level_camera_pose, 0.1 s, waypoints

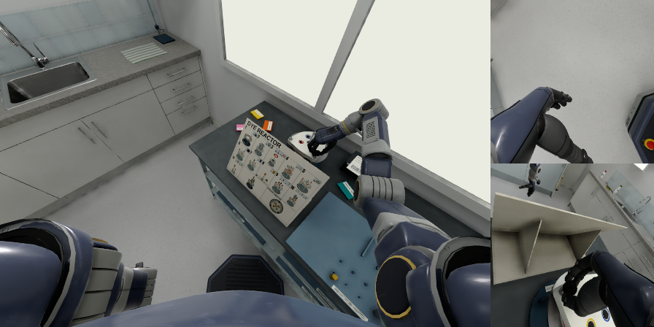R 315 573 453, -2 100 -1, -100 -2 5, 18, tips 15 30 124, 24 62 126, 6 63 125, -10 43 56, -22 42 51. L -467 976 -58, 43 81 -40, 71 -57 -41, 96, tips 15 12 123, 21 -106 124, 4 -106 125, -13 -107 122, -28 -104 102. Base. Camera 1571, 0 82 57, 100 0 0
R579643363498600499400498505018t500500500i500500500m500500500r500500500l500500500 L383744235543581460571443459096t500500500i500500500m500500500r500500500l500500500 B500500500

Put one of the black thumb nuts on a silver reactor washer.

R579644363498600500400498506003t502517495i498490497m501493498r500500499l501499501 L383744235543581460571442460096
